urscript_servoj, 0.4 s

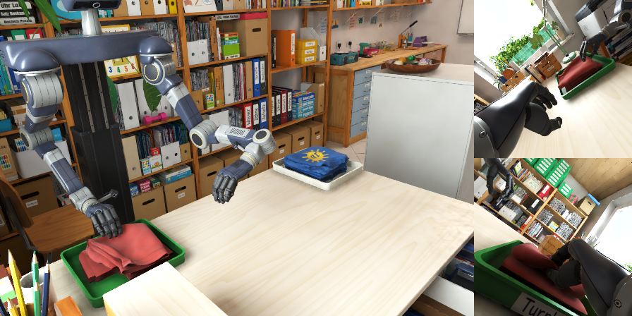R joints 0 -43 -8 87 8 45 -11, 328 -155 60, 76 0 -65, 65 0 76, 2, tips 16 41 123, 21 59 126, 4 57 126, -13 51 123, -28 51 109. L joints 25 38 -22 57 73 -98 -93, 529 134 143, -1 -38 -93, 3 93 -38, 27, tips 15 -26 124, 21 -67 125, 4 -68 125, -13 -68 122, -27 -70 109. Torso joints 632. Base. Camera 1348 -528 717, -69 62 -38, 68 73 -5
servoj([0.0007, -0.7546, -0.1403, 1.5198, 0.1471, 0.7775, -0.1983]) # right
rq_move(249) # right
set_thumb([0.016, 0.041, 0.123]) # right
set_index([0.021, 0.059, 0.126]) # right
set_middle([0.004, 0.057, 0.126]) # right
set_ring([-0.013, 0.051, 0.123]) # right
set_little([-0.028, 0.051, 0.109]) # right
servoj([0.4314, 0.6682, -0.3886, 0.9950, 1.2692, -1.7112, -1.6159]) # left
rq_move(185) # left
set_thumb([0.015, -0.026, 0.124]) # left
set_index([0.021, -0.067, 0.125]) # left
set_middle([0.004, -0.068, 0.125]) # left
set_ring([-0.013, -0.068, 0.122]) # left
set_little([-0.027, -0.070, 0.109]) # left
set_torso([0.632])
set_base([0.000, 0.000, 0.0000])

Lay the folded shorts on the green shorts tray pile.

servoj([-0.0685, -0.7832, -0.1210, 1.5671, 0.1196, 0.7566, -0.1702]) # right
rq_move(255) # right
set_thumb([0.019, 0.068, 0.110]) # right
set_index([0.020, 0.037, 0.117]) # right
set_middle([0.004, 0.046, 0.121]) # right
set_ring([-0.012, 0.050, 0.121]) # right
servoj([0.4315, 0.6686, -0.3886, 0.9942, 1.2693, -1.7113, -1.6165]) # left
set_base([0.000, 0.000, -0.0001])
